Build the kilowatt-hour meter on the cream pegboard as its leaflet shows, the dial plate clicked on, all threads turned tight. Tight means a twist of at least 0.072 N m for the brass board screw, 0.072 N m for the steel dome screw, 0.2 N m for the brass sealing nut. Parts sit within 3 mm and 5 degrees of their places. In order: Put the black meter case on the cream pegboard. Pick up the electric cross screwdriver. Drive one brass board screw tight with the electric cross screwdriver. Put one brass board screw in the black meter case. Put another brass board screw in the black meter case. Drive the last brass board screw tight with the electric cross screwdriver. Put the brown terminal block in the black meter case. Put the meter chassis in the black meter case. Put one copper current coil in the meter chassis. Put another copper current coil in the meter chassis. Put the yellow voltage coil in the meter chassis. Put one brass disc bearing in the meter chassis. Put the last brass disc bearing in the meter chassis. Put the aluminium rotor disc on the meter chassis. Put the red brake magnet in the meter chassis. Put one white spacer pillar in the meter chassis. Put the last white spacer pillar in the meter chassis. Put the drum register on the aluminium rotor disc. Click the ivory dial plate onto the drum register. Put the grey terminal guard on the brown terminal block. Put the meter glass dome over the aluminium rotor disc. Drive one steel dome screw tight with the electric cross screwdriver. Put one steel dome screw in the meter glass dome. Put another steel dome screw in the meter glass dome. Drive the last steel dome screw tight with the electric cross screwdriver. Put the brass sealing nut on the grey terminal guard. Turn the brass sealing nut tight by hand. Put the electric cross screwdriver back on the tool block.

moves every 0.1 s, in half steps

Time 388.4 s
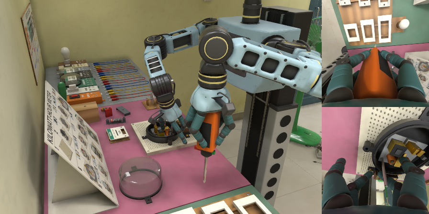C527 R514640478525595520439499579112t518428629i519561632m481513631r481486631e495575543 L527590388500600500403500474019t519517630i519482630m481483630r481517630e601558387

R511498505 Li502543468m503542469r503457468
R513498506 Li502543468m503542469r503457468
R513498506 Li502543468m503542469r503457468
R513496506 Li502543468m503542469r503457468
R513496506 Li502543468m503542469r503457468
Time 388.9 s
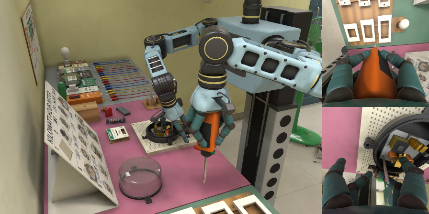C527 R515640479525595520439500579112t518428629i519561633m481513631r481486631e495575544 L527590388500600500403500474019t519517630i519482630m481483630r481517630e601558387

R513496506 Li502543468m503542469r503457468
R512498508 Li502543468m503542469r503457468
R512498508 Li502543468m503542469r503457468
R512500508 Li502543468m503542469r503457468
R511500505 Li502543468m503542469r503457468
